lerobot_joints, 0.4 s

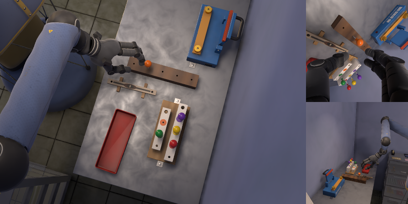R joints 113 11 -108 137 -67 -34 153, 586 126 943, 55 32 -77, 33 77 55, 40, tips 0 -32 177, 15 30 178, -15 30 178. Torso joints 610. Base. Camera 871 -126 2225, -11 14 -98, 81 59 -1
{"j1.pos": 112.6, "j2.pos": 11.5, "j3.pos": -108.3, "j4.pos": 136.7, "j5.pos": -67.2, "j6.pos": -33.9, "j7.pos": 153.3, "grip.pos": 26, "thumb_x.pos": 0.0, "thumb_y.pos": -32.1, "thumb_z.pos": 176.6, "index_x.pos": 15.2, "index_y.pos": 30.2, "index_z.pos": 178.4, "middle_x.pos": -15.2, "middle_y.pos": 30.2, "middle_z.pos": 177.9, "t1.pos": 609.6, "forward.pos": 0.0, "left.pos": 0.0, "turn_left.pos": 0.0}

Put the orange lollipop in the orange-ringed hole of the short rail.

{"j1.pos": 111.0, "j2.pos": 8.4, "j3.pos": -108.5, "j4.pos": 135.1, "j5.pos": -67.6, "j6.pos": -34.7, "j7.pos": 153.9, "grip.pos": 26, "thumb_x.pos": 0.0, "thumb_y.pos": -31.5, "thumb_z.pos": 176.5, "index_x.pos": 15.2, "index_y.pos": 29.9, "index_z.pos": 178.3, "middle_x.pos": -15.2, "middle_y.pos": 29.7, "middle_z.pos": 177.9, "t1.pos": 609.7, "forward.pos": 0.0, "left.pos": 0.1, "turn_left.pos": 0.0}
